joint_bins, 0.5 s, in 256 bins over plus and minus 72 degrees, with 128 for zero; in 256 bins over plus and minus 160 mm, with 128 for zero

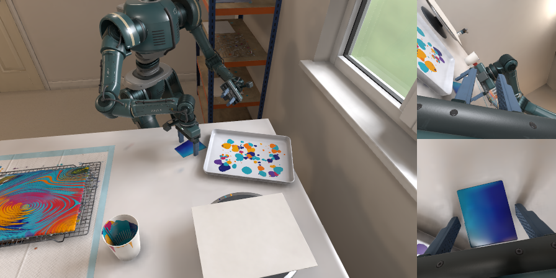R joints 43 45 -46 93 58 -98 -42, 473 -285 862, 0 0 -100, -97 24 0, 92. L joints 22 15 -35 86 -55 40 -47, 498 -49 981, 30 -93 19, -68 -7 73, 34. Torso joints 428. Camera 1032 -900 1634, -45 60 -66, 80 60 1

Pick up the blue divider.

128 128 128 128 128 129 128 201 128 128 128 128 128 128 128 78 128
